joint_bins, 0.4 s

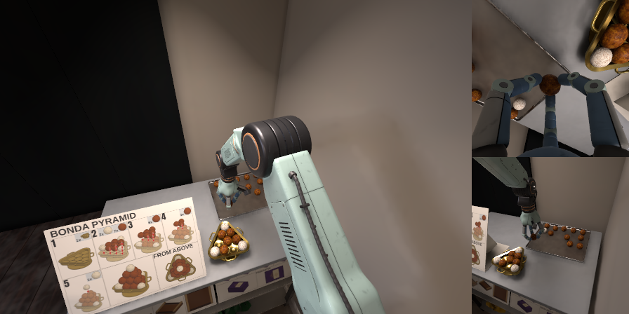R joints 5 38 90 1 45 -98, 541 -48 91, 0 0 -100, -5 100 0, 30, tips 0 -24 146, 19 11 146, -21 12 146. Torso joints 291. Base. Camera 49 170 739, 72 -37 -59, -46 -89 0

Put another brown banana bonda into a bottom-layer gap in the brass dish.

105 94 188 124 101 123 26 128 129 127 127 127 128 129 127 128 128 128 128 128
